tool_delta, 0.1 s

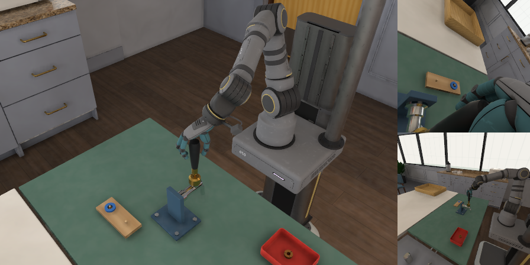R -9 677 726, 1 100 1, -99 1 -14, 36, tips 13 15 105, 20 64 105, 5 63 105. Base. Camera 899, 0 64 77, 100 0 0

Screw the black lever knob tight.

R500500499498500432499t500501500i500499500m500499500 B500500500
